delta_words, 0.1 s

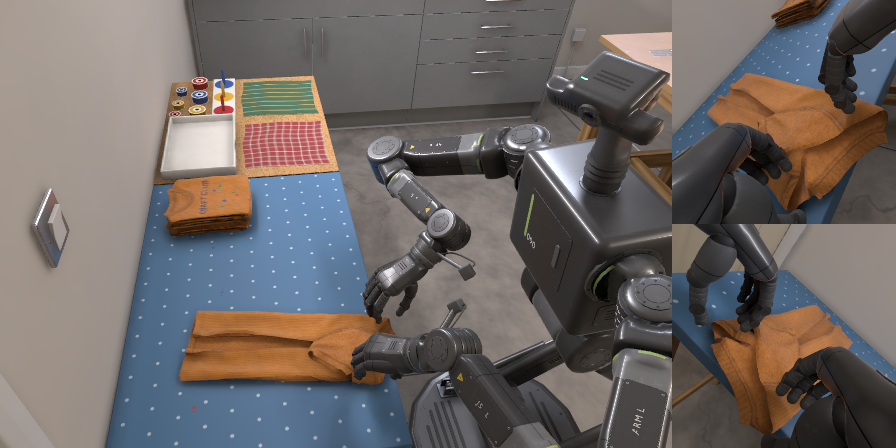R 131 877 706, -14 98 -12, -90 -17 -41, 39, tips 15 20 124, 21 74 126, 4 74 125, -13 75 121, -28 76 109. L 107 877 573, -4 99 13, 89 9 -44, 40, tips 14 -20 124, 21 -74 125, 4 -75 125, -12 -75 122, -28 -76 110. Base. Camera 1714, 1 66 75, 100 -2 0

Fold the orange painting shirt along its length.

R down 2 away 1 tipaway 0 open 1t500501500i500500500m500501500r500499500l500500500 L down 2 close 1t500500500i500500500m499500501r500500500l500500500 B500500500
